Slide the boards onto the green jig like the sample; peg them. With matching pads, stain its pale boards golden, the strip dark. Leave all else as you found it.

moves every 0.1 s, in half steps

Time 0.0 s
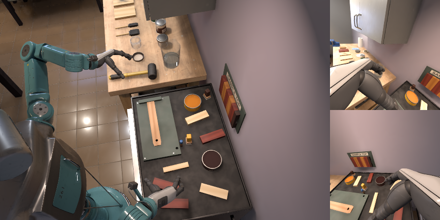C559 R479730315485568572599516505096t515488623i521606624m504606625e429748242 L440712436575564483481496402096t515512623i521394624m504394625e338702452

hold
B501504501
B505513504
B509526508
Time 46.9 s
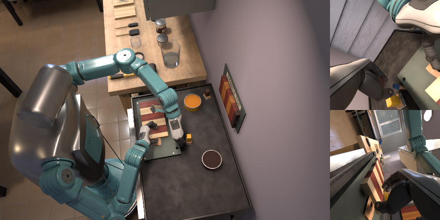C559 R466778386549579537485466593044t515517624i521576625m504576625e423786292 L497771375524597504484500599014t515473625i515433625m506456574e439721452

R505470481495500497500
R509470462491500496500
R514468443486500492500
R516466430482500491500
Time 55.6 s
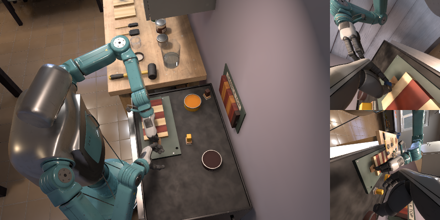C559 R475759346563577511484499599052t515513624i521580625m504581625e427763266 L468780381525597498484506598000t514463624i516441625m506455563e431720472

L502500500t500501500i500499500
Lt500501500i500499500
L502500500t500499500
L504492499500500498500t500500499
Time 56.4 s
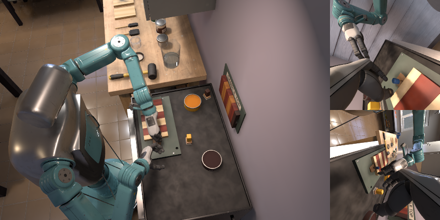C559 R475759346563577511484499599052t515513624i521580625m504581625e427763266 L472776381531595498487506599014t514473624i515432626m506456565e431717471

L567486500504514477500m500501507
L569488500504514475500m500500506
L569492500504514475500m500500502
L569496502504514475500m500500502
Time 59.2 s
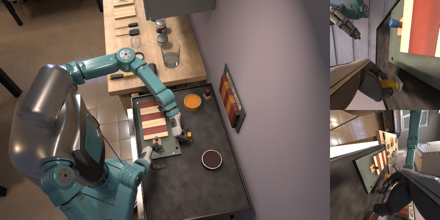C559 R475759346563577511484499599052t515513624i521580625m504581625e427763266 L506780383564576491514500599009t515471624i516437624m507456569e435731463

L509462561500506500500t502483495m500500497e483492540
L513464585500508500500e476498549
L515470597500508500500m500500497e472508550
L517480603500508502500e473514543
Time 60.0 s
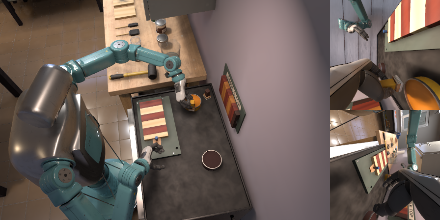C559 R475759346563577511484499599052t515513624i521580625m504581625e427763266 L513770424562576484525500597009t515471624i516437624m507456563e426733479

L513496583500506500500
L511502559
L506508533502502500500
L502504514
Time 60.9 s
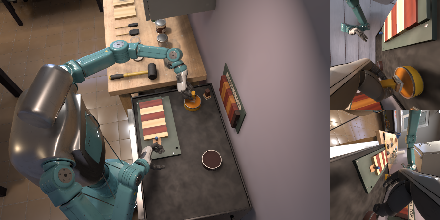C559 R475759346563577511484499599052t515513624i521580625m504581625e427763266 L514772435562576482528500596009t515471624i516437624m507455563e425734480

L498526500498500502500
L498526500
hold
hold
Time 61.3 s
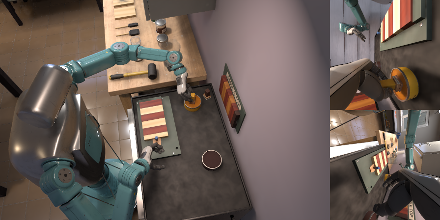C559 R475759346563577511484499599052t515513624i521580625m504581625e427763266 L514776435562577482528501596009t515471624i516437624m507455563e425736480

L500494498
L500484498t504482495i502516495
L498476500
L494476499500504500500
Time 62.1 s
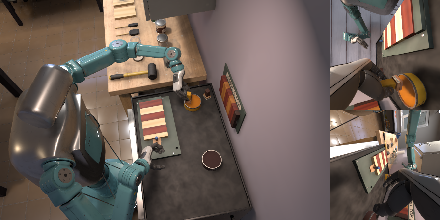C559 R475759346563577511484499599052t515513624i521580625m504581625e427763266 L509770433559577476538500593009t517470624i516437625m507455563e423734482

L446496492500532500500
L445500490500534500500
L446500492500534500500
L446498492500534500500
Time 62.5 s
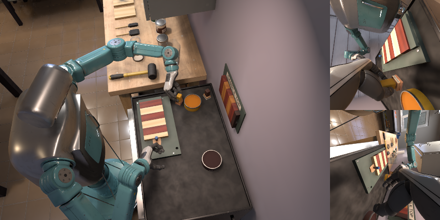C559 R475760346563577511484499599052t515513624i521580625m504581625e427763266 L495769431551576461561500579009t517470624i516437625m507455563e421735485

L445500490500532502500
L447502489500532502500e495498507
L447502489500534500500e495496507
L447502489498532500500t500484495i503518494
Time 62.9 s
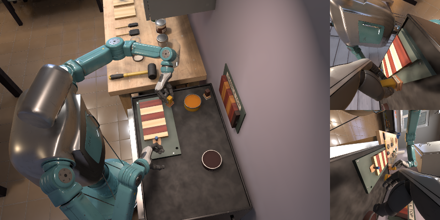C559 R475760346563577511484499599052t515513624i521580625m504581625e427763266 L483770428540577450578500562009t517470624i516437625m507455563e419735487

L454504490498528500500
L462506493500524502500
L475510496500516502500
L487516496500510500500
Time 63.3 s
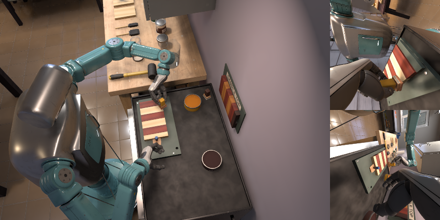C559 R475759346563577511484499599052t515513624i521580625m504581625e427763266 L474771426530576443588500548009t516470624i516437625m507455563e418736488

L494522499
L496522499
L487516498
L475506496
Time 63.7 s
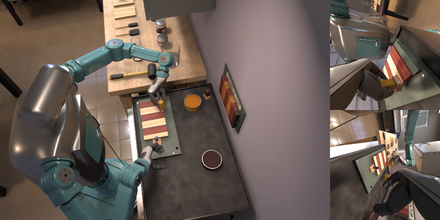C559 R475759346563577511484499599052t515513624i521580625m504581625e427763266 L473774426530576442589500546009t515471624i516437625m507455563e417738488

L456506492e468498528
L441506490
L433504490t503482494i502516494
L431504490
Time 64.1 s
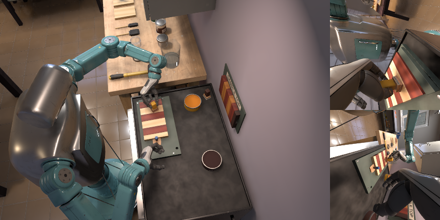C559 R475760346563577511484499599052t515513624i521580625m504581625e427763266 L464774424530576443589500546010t514471624i516438625m507455563e410738494

L431504488
L435504489
L446504492
L462504495e478494514
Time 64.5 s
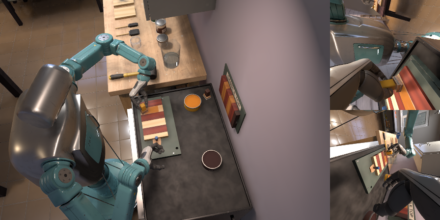C559 R475760346563577511484499599052t515513624i521580625m504581625e427763266 L450774422530576443589500546010t514472624i515439624m507455563e402739500

L491504497
L519504503t505481494i503514495
L544504508
L561504509
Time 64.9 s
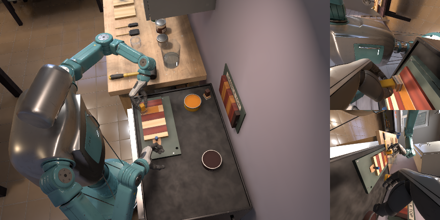C559 R475759346563577511484499599052t515513624i521580625m504581625e427763266 L450774422529576442589500546009t515470623i516437625m507455563e404738499

L569504512t503484495i502518494
L571504512
L571506512e545496466
L567504512e543492466
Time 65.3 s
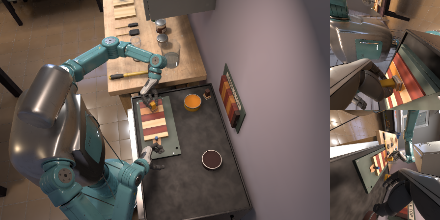C559 R475759346563577511484500599052t515513624i521580625m504581625e427763266 L465775424529576442589501545009t515469623i515436625m507455563e413739492

L555504510e532492472
L540506507
L521504504
L509504503
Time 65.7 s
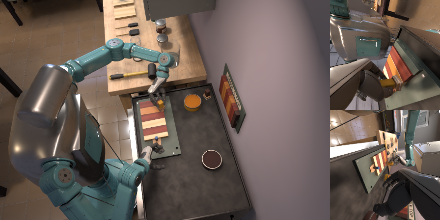C559 R475759346563577511484499599052t515513624i521580625m504581625e427763266 L473774426529576442589501546009t515470623i515436625m507455563e418738488

hold
hold
L502494502
L502482502
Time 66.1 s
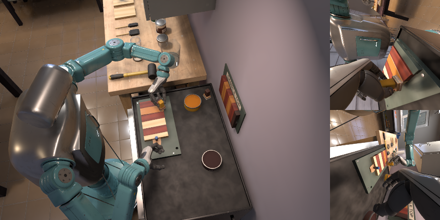C559 R475760346563577511484499599052t515513624i521580625m504581625e427763266 L474774426529576442589500546009t516470623i515437625m507455563e418737488

L504476501500498500500
L506478501500496500500
L519484503500488500500
L532490506500482500500
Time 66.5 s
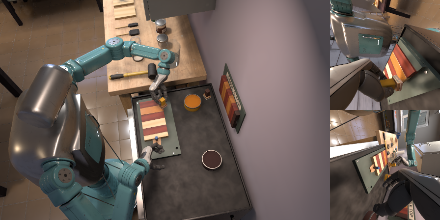C559 R475759346563577511484499599052t515513624i521580625m504581625e427763266 L477770427533576444586500551009t516470623i515437625m507455563e419736487

L540494509500474500500
L548494510500470500500
L552496509500468500500
L552498509500468500500
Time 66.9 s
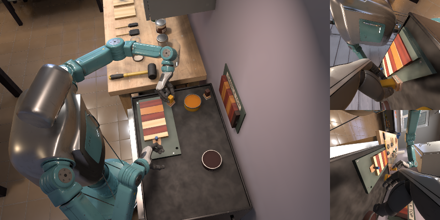C559 R475759346563577511484499599052t515513624i521580625m504581625e427763266 L487769429544577453573501568009t516470623i515437625m507455563e420735486

L553500511500466500500e506492497
L553500511500466500500t500484495e507492495
L552500509500468500500e507494493
L552500509500468498500
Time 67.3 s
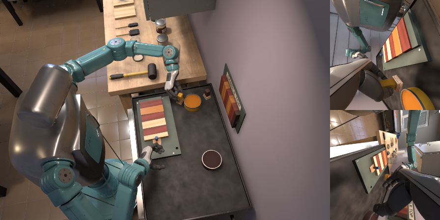C559 R475760346563577511484500599052t515513624i521580625m504581625e427763266 L499769431553577464554501584009t515470623i515437625m507455563e422734485

L554502508502466498500
L554502508502468500500
L548504508500470500500
L542506507500474500500
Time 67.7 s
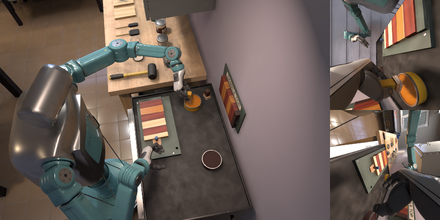C559 R475759346563577511484499599052t515513624i521580625m504581625e427763266 L511769434560577478533501594009t515470623i515437625m507455563e424734482

L530510507500482500500
L517510503500490498500
L506506501
L502500500500498500500
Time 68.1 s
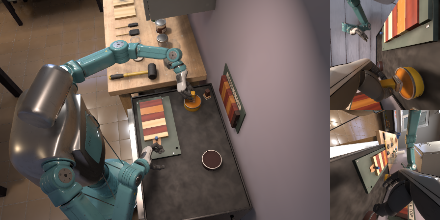C559 R475759346563577511484499599052t515513624i521580625m504581625e427763266 L514771434562577482527501596009t515470623i515437625m507455563e425734481

L500500500
hold
hold
L498510500
L498522500502500500500
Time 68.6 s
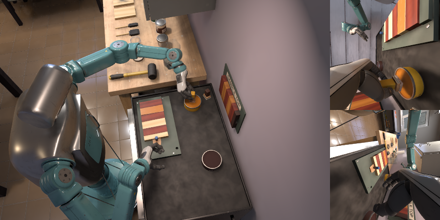C559 R475759346563577511484499599052t515513624i521580625m504581625e427763266 L514772434562577482527501596009t515470623i515437625m507455563e425735481

L498526500
L500524500
L500514500
hold
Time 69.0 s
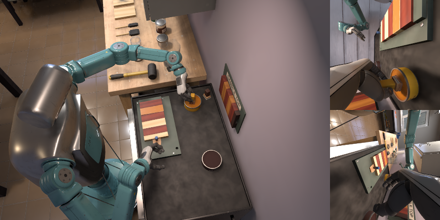C559 R475759346563577511484499599052t515513624i521580625m504581625e427763266 L514776434562577483527500596009t515470623i515437625m507455563e425737480

L500496500e498488502
L500486500
L498478500500502500500
L495476497500504500500
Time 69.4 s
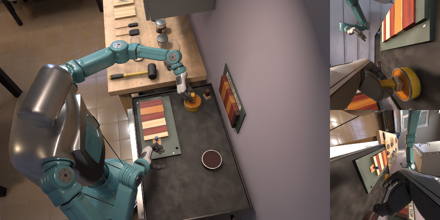C559 R475760346563577511484499599052t515513624i521580625m504581625e427763266 L513773434562577483527500596009t515470623i515437625m507455563e425735481

L488480490500508500500
L477486484500514500500
L466492478500522500500
L458496471500528500500
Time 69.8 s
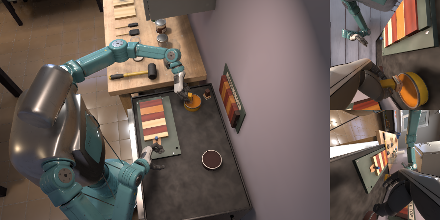C559 R475759346563577511484499599052t515513624i521580625m504581625e427763266 L509770431560577477537500593009t515470623i515437625m507455563e424734482

L455496467500530500500
L455496465500530500500
L455498465500530500500
L455500467500530500500e502498498
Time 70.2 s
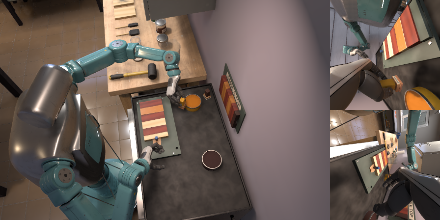C559 R475759346563577511484499599052t515513624i521580625m504581625e427763266 L499769423554577464556499583009t515470623i515437625m507455563e423735482

L455500467500530500500e502498498
L455500467500530502500e505500493
L455502465500532502500e506504491
L455500465498532500500e506502491
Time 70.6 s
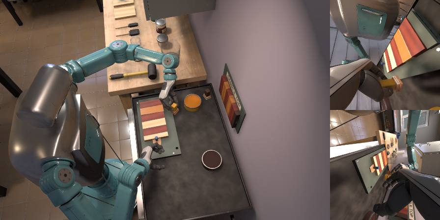C559 R475760346563577511484499599052t515513624i521580625m504581625e427763266 L489770416544577453573499568009t515470623i515437625m507455563e424735481

L455502465500530500500
L457504467500528500500
L464506472500526502500
L472506479500520502500
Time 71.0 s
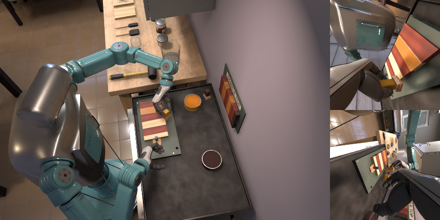C559 R475759346563577511484499599052t515513624i521580625m504581625e427763266 L480770409534577446585499553009t515470623i515437625m507455563e426736479

L481510485500512500500
L491516494500506500500
L498522498
L498522498
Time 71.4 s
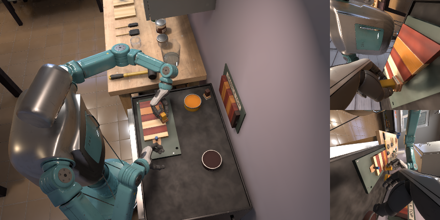C559 R475759346563577511484499599052t515513624i521580625m504581625e427763266 L477774407529577443589500546009t515470623i515437625m507455563e426738478

L487514498
L473508497500500500500
L454508494e477502531
L439506491t504483495e472500536
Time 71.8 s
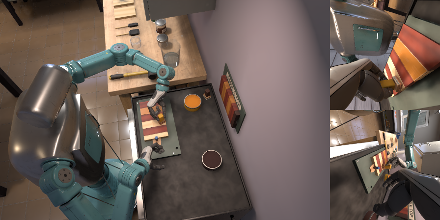C559 R475760346563577511484499599052t515513624i521580625m504581625e427763266 L472775406530576443589499546010t514471624i515438625m507455563e423739481

L433506490e468504536
L431508490e469506532
L431508490e469504530
L433506490e470502528
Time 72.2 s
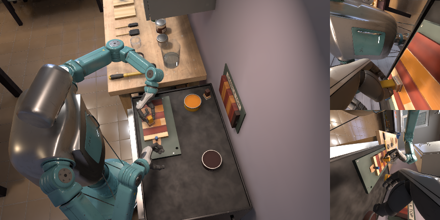C559 R475759346563577511484499599052t515513624i521580625m504581625e427763266 L458775403530576443589499546010t514472624i515438624m507455563e417739489

L446506492
L462508495
L490508500
L517506505
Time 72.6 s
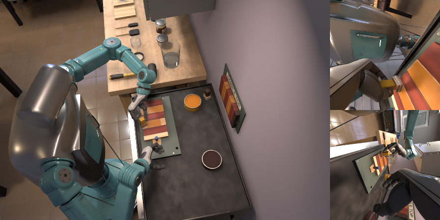C559 R475759346563577511484499599052t515513624i521580625m504581625e427763266 L450775402530576443589499546010t514471624i515438624m507455563e414739491

L544506508
L563506511
L569506510
L569506510e533494468
